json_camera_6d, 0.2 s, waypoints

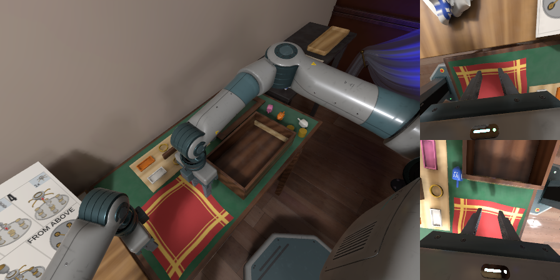R -28 162 685, 8 62 78, 71 51 -48, 48. L -185 294 599, 8 62 78, -71 -51 48, 48. Base. Camera 702, -7 -62 -78
{"right": {"position": [-0.028, 0.162, 0.685], "rotation": [0.698, -0.595, 0.399, 0.712, 0.512, -0.481], "gripper": 0.048}, "left": {"position": [-0.185, 0.294, 0.599], "rotation": [-0.696, 0.596, -0.400, -0.714, -0.514, 0.476], "gripper": 0.048}, "base": [0.000, 0.000, 0.000]}

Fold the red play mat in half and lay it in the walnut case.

{"right": {"position": [-0.029, 0.170, 0.694], "rotation": [0.703, -0.587, 0.402, 0.708, 0.518, -0.481], "gripper": 0.048}, "left": {"position": [-0.184, 0.300, 0.604], "rotation": [-0.701, 0.593, -0.397, -0.709, -0.519, 0.478], "gripper": 0.048}, "base": [0.000, 0.000, 0.000]}
